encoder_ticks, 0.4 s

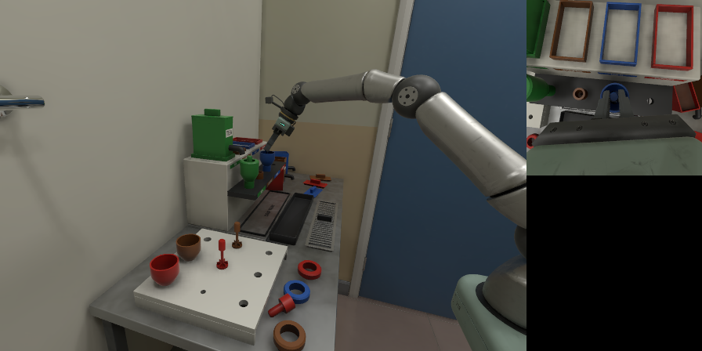R joints 34 45 3 51 20 63 -49, 700 -341 244, 49 9 -87, 18 -98 0, 15. Torso joints 407. Base. Camera 438 548 437, 28 -91 -31, -95 -31 3
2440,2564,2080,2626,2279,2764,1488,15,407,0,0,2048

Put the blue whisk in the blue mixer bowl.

2440,2564,2080,2626,2279,2764,1488,29,407,0,0,2048
